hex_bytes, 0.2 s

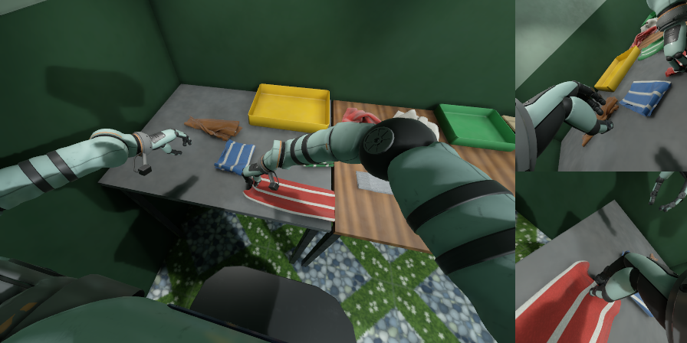R -32 582 360, 3 100 -1, -95 4 32, 0, tips 12 29 105, 17 42 105, 4 42 107. L -255 450 418, 23 93 29, -57 37 -73, 24, tips 9 -23 104, 18 -65 105, 4 -52 105. Base. Head 14 49. Camera 1381, -2 81 58, 100 2 0

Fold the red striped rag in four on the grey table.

8037DA773800800800FFF8008008008008008008008008008038027FC800800800B3F800800800800800800800800800800800800800800
